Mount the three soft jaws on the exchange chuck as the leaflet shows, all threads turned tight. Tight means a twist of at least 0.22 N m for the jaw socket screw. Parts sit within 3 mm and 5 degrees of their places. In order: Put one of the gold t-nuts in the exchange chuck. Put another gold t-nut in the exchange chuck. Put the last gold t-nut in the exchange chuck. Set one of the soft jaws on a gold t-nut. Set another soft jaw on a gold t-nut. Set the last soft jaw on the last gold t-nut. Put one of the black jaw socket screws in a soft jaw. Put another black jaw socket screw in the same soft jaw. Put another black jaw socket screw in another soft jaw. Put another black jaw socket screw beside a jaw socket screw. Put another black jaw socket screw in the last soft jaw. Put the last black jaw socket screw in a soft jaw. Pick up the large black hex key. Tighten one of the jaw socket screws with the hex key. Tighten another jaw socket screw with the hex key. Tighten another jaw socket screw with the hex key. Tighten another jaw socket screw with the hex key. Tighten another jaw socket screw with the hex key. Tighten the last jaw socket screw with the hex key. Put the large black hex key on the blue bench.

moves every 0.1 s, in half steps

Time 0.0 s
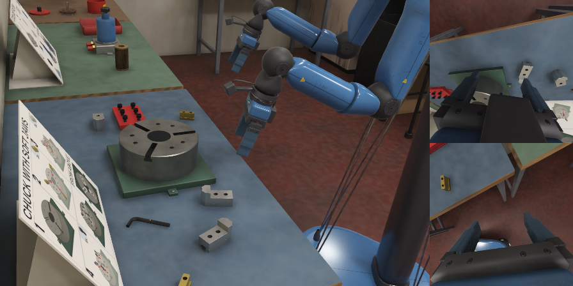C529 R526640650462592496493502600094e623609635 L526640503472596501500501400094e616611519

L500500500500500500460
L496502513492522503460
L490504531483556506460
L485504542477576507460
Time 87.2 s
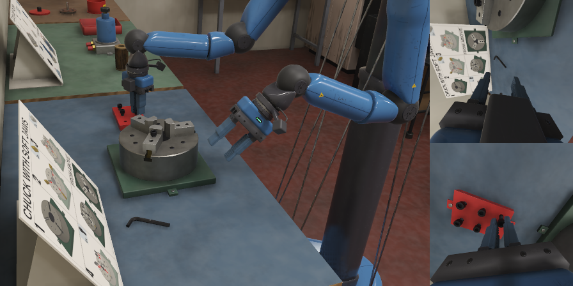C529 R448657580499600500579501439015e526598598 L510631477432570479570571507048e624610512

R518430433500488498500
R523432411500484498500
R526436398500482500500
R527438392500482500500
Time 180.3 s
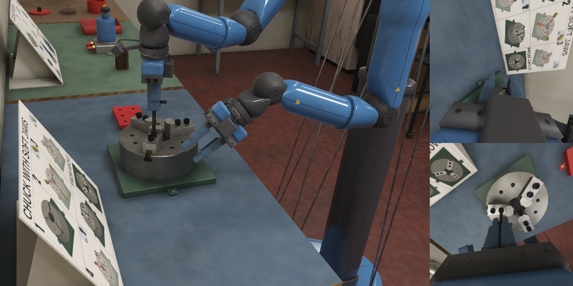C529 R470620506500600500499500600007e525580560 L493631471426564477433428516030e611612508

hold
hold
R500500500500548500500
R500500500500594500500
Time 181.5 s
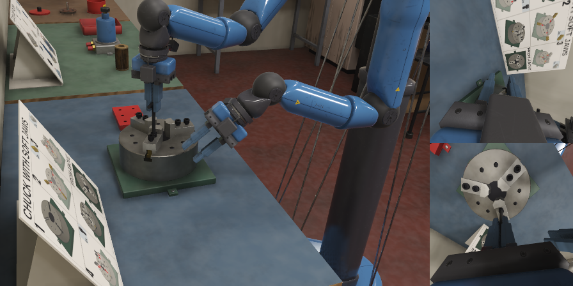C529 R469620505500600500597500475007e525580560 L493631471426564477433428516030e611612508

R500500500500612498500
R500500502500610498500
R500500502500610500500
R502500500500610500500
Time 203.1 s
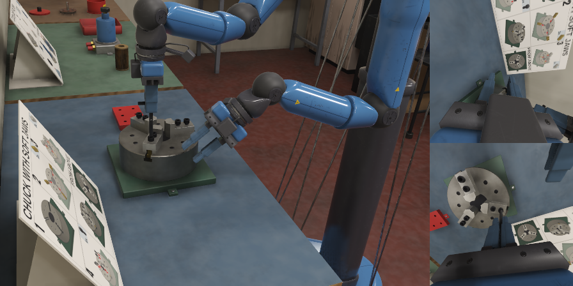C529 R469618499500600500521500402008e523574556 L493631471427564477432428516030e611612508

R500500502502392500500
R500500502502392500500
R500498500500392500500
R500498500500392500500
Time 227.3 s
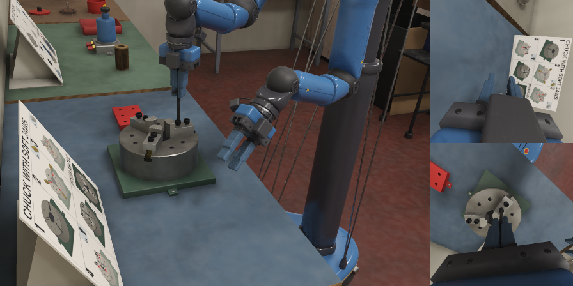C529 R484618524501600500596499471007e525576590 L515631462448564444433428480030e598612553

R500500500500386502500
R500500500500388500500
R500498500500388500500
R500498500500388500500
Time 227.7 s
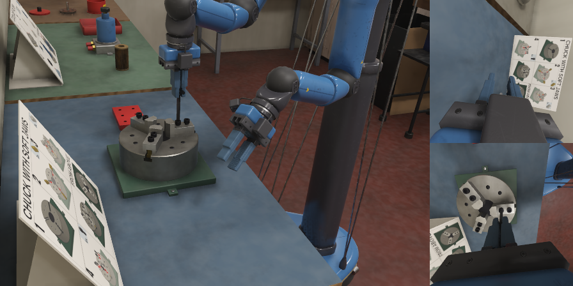C529 R484618524500600500589500545007e525575590 L515631462448564444433428480030e598612553

R500498500500386500500
R500498500500386500500
R500500500500386500500
R500500500500394500500
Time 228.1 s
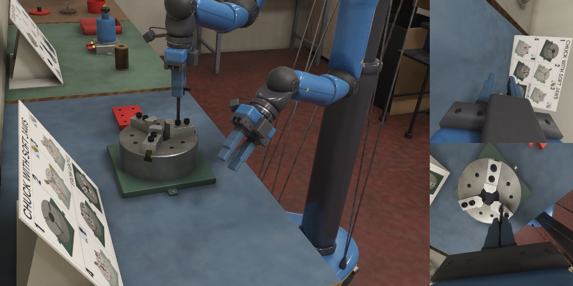C529 R484618524500600500513500599007e525575590 L515631462448564444433428480030e598612553

R500500500498426500500
R500500500498462500500
R500504500500484500500
R500506500
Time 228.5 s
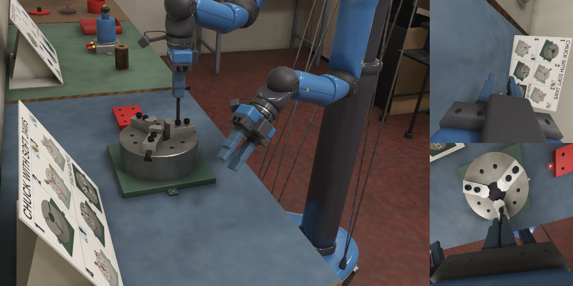C529 R483618524500600500476500597007e525575590 L515631462448564444433428480030e598612553

R500506500
R500506500
hold
hold
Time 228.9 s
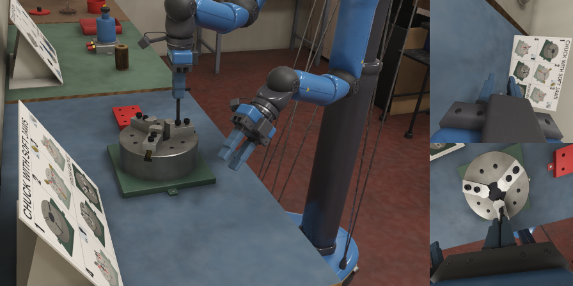C529 R483618524500600500475500597007e525575590 L515631463448564444433428480030e598612553

R502502500500500500500
R502496500
hold
R500496500
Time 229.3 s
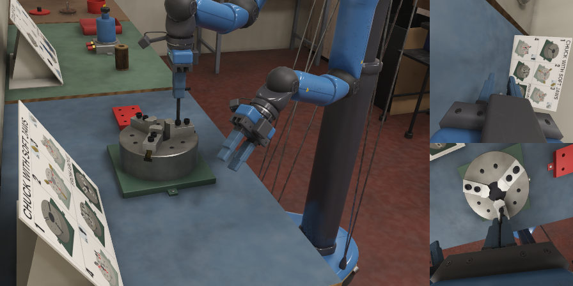C529 R484618523500600500475500597007e525575590 L515631462448564444433428480030e598612553

R500500500
R500502500
R500506500
R500506500
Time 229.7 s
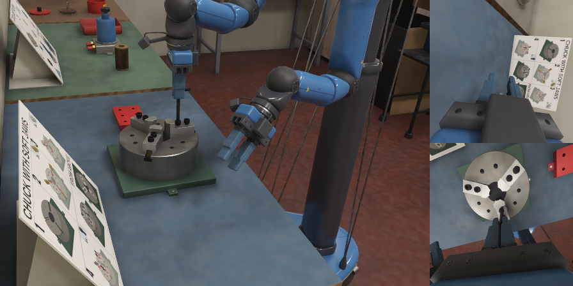C529 R484619523500600500475500597007e525575590 L515631462448564444433428480030e598612553

hold
hold
hold
R500500502500548500500
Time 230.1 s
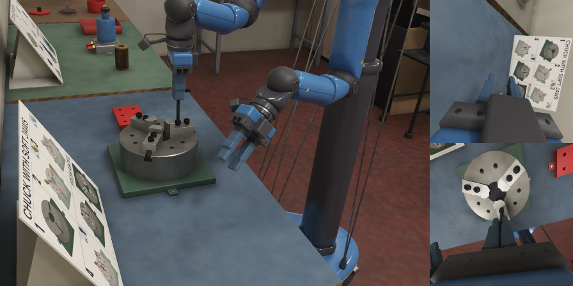C529 R484619523500600500480500598007e525575590 L515631462448564444433428480030e598612553

R500502502500598500500
R500502502500614500500
R500502502500614500500
R500502502500614500500
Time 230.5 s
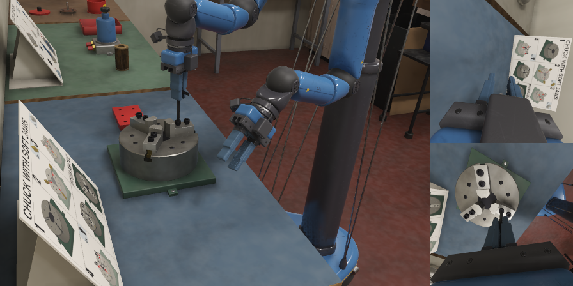C529 R484619524500600499562501579007e525576590 L515631462448564444433428480030e598612553

R500502502502614500500
R502500502502614500500
R502500502500616500500
R502500500500616498500
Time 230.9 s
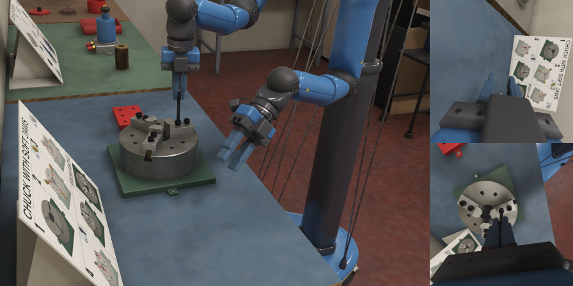C529 R484620524499600500599501513007e525576591 L515631462448564444433428480030e598612553

R500500500500614498500
R502500502500614500500
R502500500500614500500
R502500500500616498500
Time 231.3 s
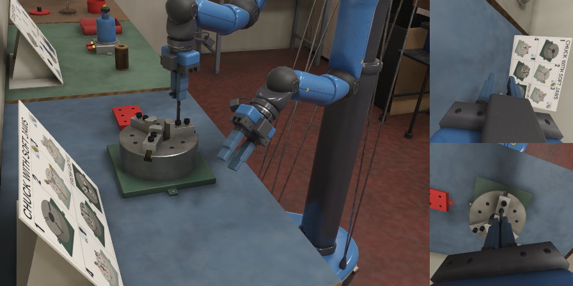C529 R484620524500600500574500432007e525576590 L515631462448564444433428480030e598612553

R502500500500616498500
R502500500500614500500
R502500500500614500500
R500500500500616498500
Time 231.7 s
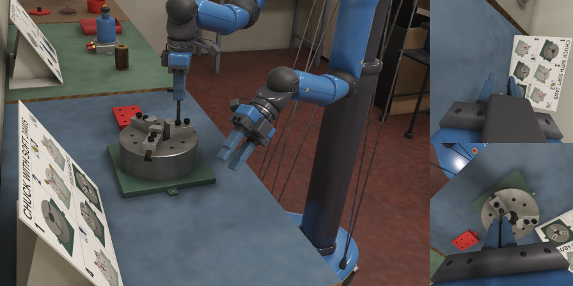C529 R484620523500600500484500401007e525576590 L515631462448564444433428480030e598612553

R500500500500616498500
R500500500500614500500
R502500500500614500500
R500500500500616500500
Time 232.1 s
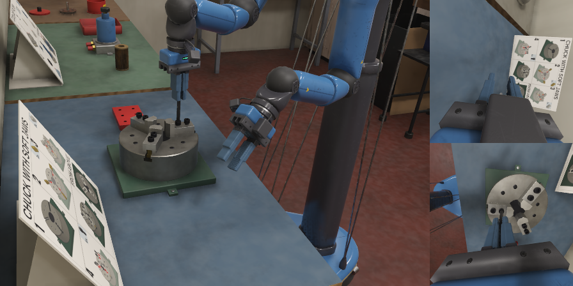C529 R484620523500600500414500450007e525576590 L515631462448564444433428480030e598612553

R500500500500616500500
R500500500500614500500
R500500500500606500500
R500498500500566500500
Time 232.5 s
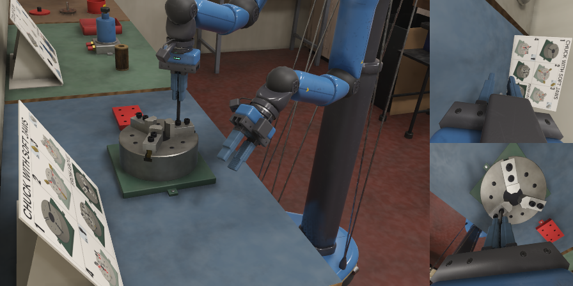C529 R484620523500600500402500522007e525576590 L515631462448564444433428480030e598612553

R500494500500522500500
R500490500500504500500
R500486500500492500500
R500490500500452500500
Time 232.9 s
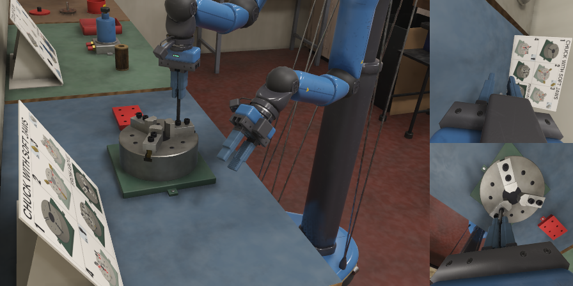C529 R484618523500600500403500524007e525575590 L515631462448564444433428480030e598612553

R502496500500410500500
R502500500500392500500
R500500500500388500500
R500498502500386500500
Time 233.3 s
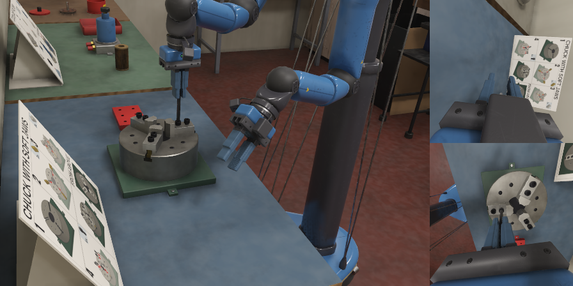C529 R484618523500600500416500446007e525575590 L515631462448564444433428480030e598612553

R500498502500386500500
R502500502500388500500
R502500502500388500500
R500498500500388500500
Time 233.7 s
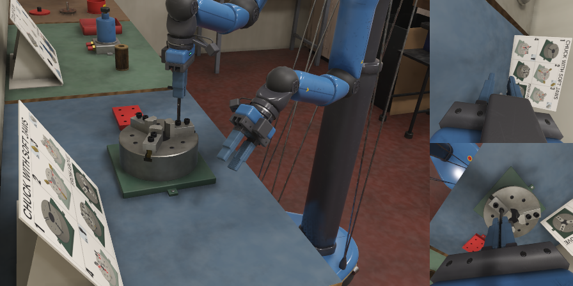C529 R484618524500600500476500403007e525576590 L515631462448564444433428480030e598612553

R500498500500386500500
R500498502500386500500
R500500502500386500500
R498500500500388500500
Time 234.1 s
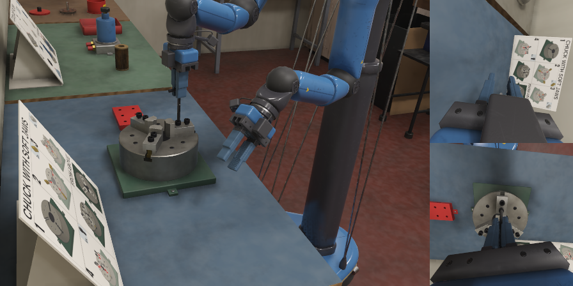C529 R484618524500600500559500419007e525576590 L515631462448564444433428480030e598612553

R498498500500388500500
R500498500500388500500
R500500502500388500500
R500500500500386502500
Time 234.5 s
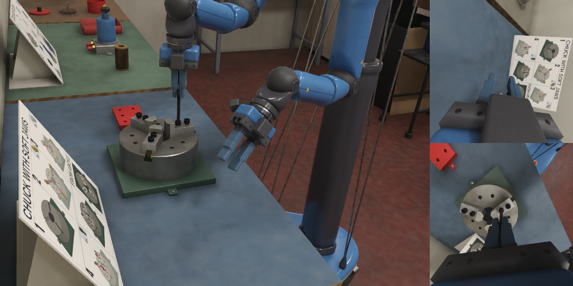C529 R484618524500600500600500503007e525575590 L515631462448564444433428480030e598612553

R500498500500386502500
R500498500500388500500
R500498500500388500500
R500500500500386500500
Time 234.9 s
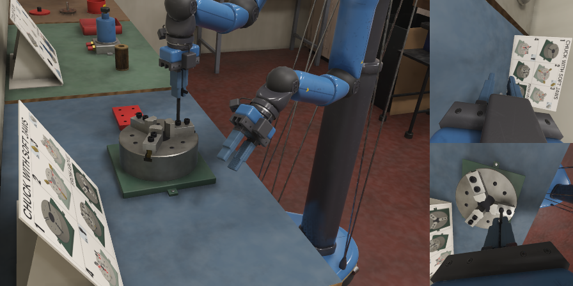C529 R484618524500600500563500578007e525575590 L515631462448564444433428480030e598612553

R500500500500386500500
R500498498500388500500
R500498498500394500500
R500500500500426500500
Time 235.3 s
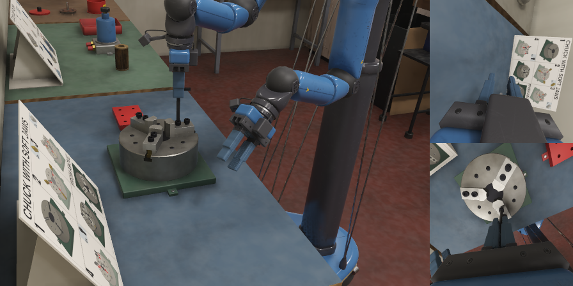C529 R483618523500600500493500600007e525575590 L515631462448564444433428480030e598612553

R500502500498462500500
R500504500498484500500
R502504502
R502506502
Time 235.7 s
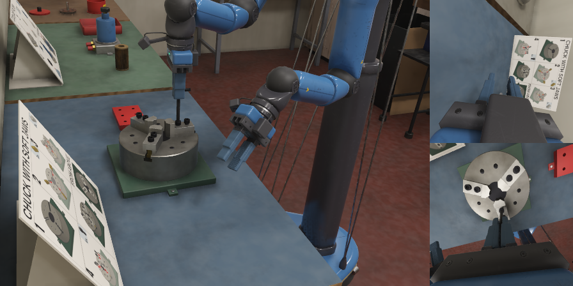C529 R484619523500600499476501597007e525576590 L515631462448564444433428480030e598612553

R500506500
R500504500
hold
hold
R500500500500546500500
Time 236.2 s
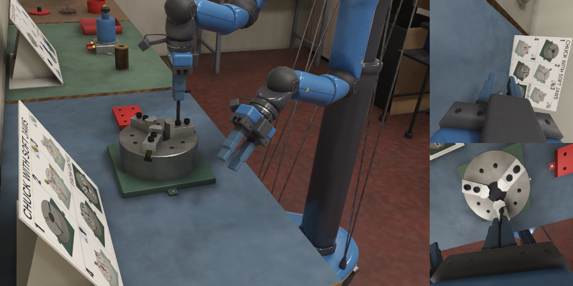C529 R484620523500600500476500597007e525576590 L515631462448564444433428480030e598612553

R500500500500594500500
R500500502500608500500
R500500502500608500500
R500500502500610500500
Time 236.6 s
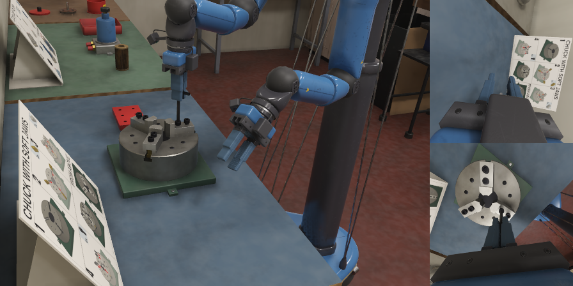C529 R484620524500600499550500587007e525576590 L515631462448564444433428480030e598612553

R500500502500610500500
R500500500500610500500
R502500500502612500500
R502500500500612500500
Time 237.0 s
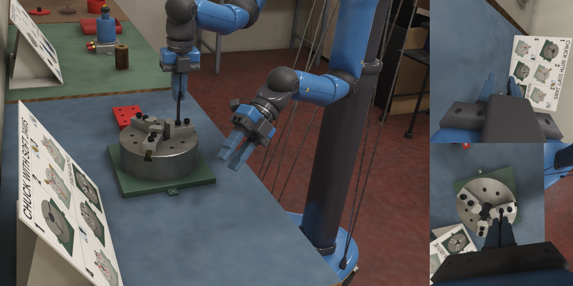C529 R484620524500600500598500520007e525576590 L515631462448564444433428480030e598612553

R502500502500610498500
R500500502500610498500
R502500500500610500500
R502500500500610500500
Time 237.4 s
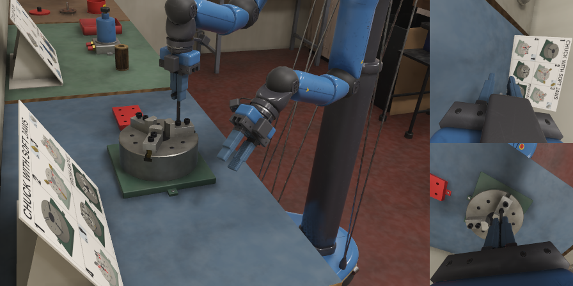C529 R484620524500600500580500440007e525576590 L515631462448564444433428480030e598612553

R502500500500610500500
R500500500500610498500
R500500500500610498500
R502500500500610500500
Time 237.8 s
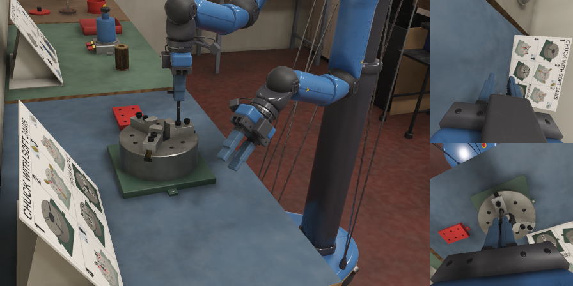C529 R484620524500600500518500402007e525576590 L515631462448564444433428480030e598612553

R502500500500610500500
R500500500500612500500
R500500500500604500500
R500498500500564500500
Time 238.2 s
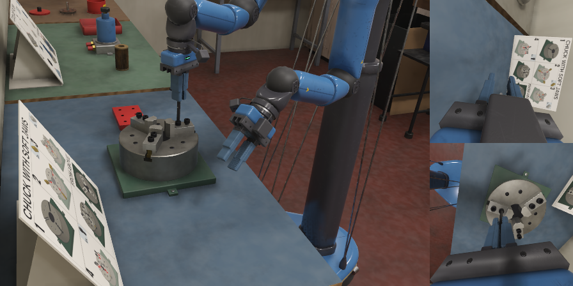C529 R484620523500600500432500427007e525576590 L515631462448564444433428480030e598612553

R500494500
R500490500500504500500
R500486500500494500500
R502490500500454500500
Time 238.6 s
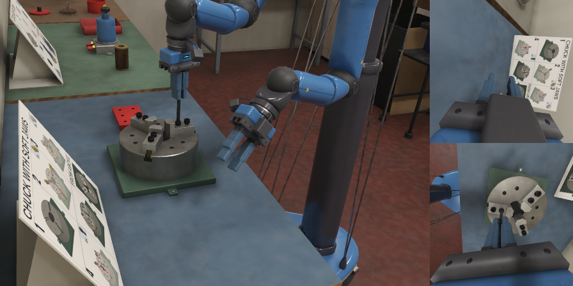C529 R484619523500600500427500432007e525575590 L515631462448564444433428480030e598612553

R502496500500412500500
R500498500500396500500
R500498502500394500500
R500500502500392500500
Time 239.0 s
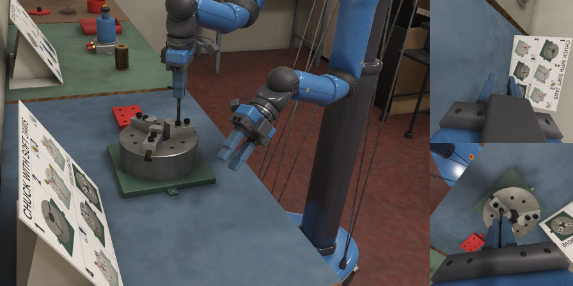C529 R484618523500600500481500402007e525575590 L515631462448564444433428480030e598612553

R500500502500392500500
R500500502500392500500
R500498500500392500500
R498498500500392500500
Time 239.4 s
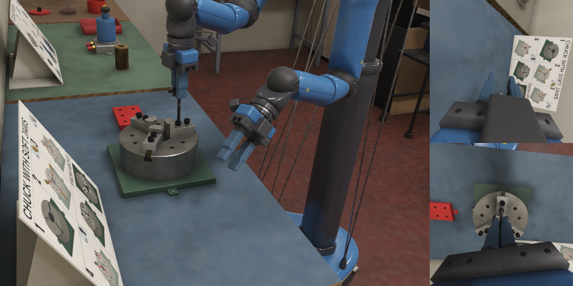C529 R484618524500600500559500419007e525576590 L515631462448564444433428480030e598612553

R498498500500392500500
R500500500500392500500
R500500500500390500500
R500500500500392500500
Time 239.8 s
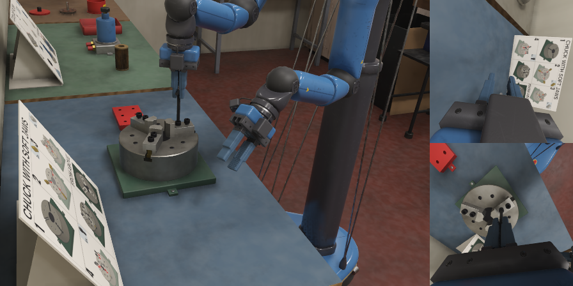C529 R484618524500600500600500500007e525575590 L515631462448564444433428480030e598612553

R500498500500392500500
R500498500500392500500
R500498500500392500500
R500500500498392500500
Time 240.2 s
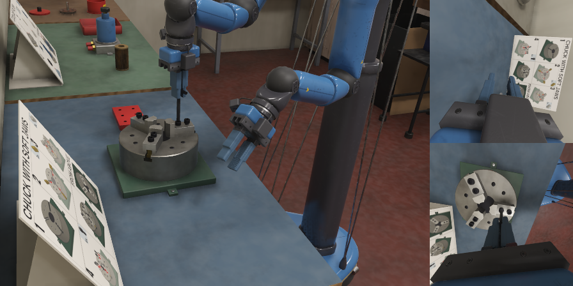C529 R484618523500600500568499574007e525575590 L515631462448564444433428480030e598612553

R500500500498392500500
R500500500500392500500
R500498500500398502500
R500498500500428502500
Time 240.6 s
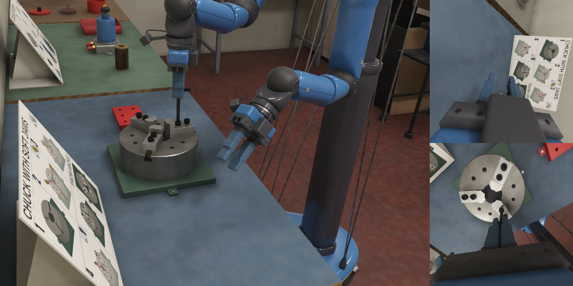C529 R483618523500600500493500600007e525575590 L515631462448564444433428480030e598612553

R502502500500462500500
R502504500500484500500
R500504500
R500506500
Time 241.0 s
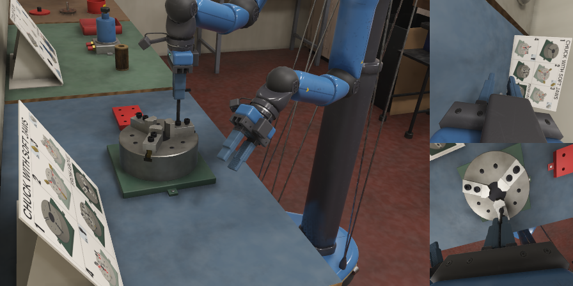C529 R484619523500600500475500597007e525575590 L515631462448564444433428480030e598612553

R500506500
hold
hold
hold
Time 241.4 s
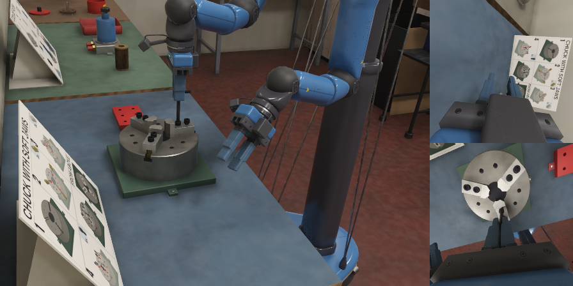C529 R484620523500600500476500597007e525576590 L515631462448564444433428480030e598612553

R500500502500546500500
R500500502500594500500
R500500502500608500500
R500500502500610500500
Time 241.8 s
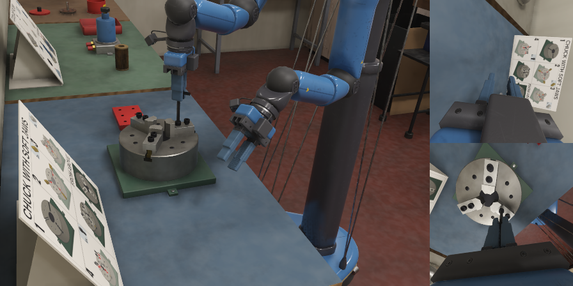C529 R484620523500600500541500591007e525576590 L515631462448564444433428480030e598612553

R500500502500610500500
R500500502500610500500
R500500502500610500500
R500500502500610500500
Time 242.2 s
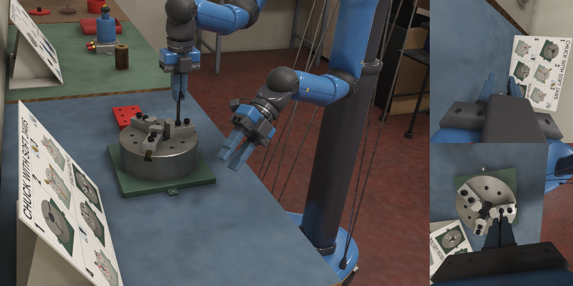C529 R484620524500600500595500530007e525576590 L515631462448564444433428480030e598612553

R502500500500610500500
R502500500500610500500
R502500500500610498500
R502500500500610498500
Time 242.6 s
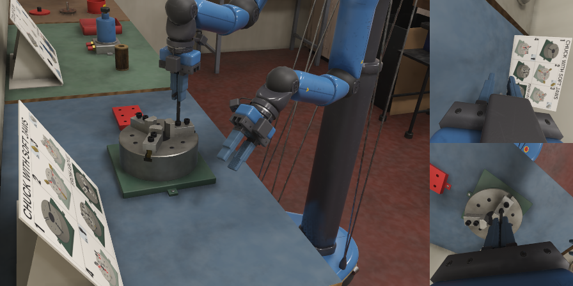C529 R484620524500600500586500449007e525576590 L515631462448564444433428480030e598612553

R502500500500612500500
R502500500500610500500
R502500500500610498500
R500500500500610498500
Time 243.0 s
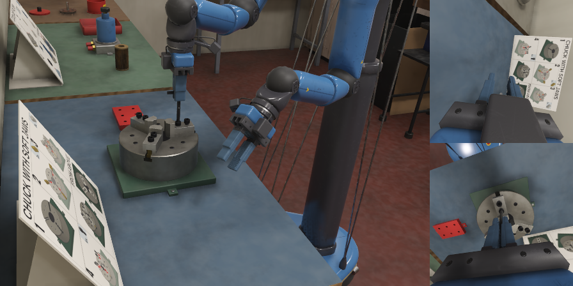C529 R484620523500600500528500404007e525576590 L515631462448564444433428480030e598612553

R500500500500610500500
R502500500500610500500
R502500500500610500500
R500500500500604500500
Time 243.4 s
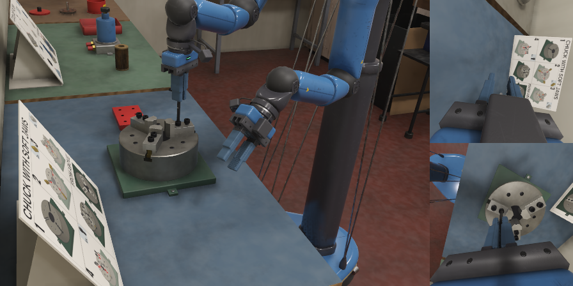C529 R484620523500600500439500421007e525576590 L515631462448564444433428480030e598612553

R500498500500564500500
R500494500500522500500
R500490500
R500486500498492500500
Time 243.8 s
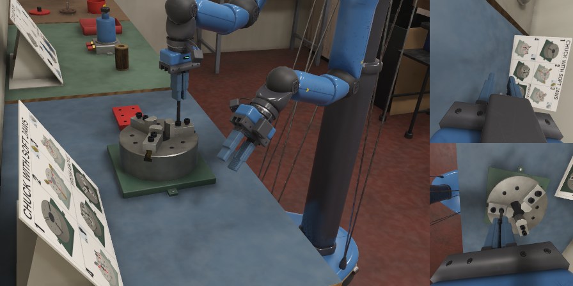C529 R484619523500600500425500433007e525575590 L515631462448564444433428480030e598612553

R500490500498452500500
R502498502500412500500
R500500502500396500500
R500500500500394500500
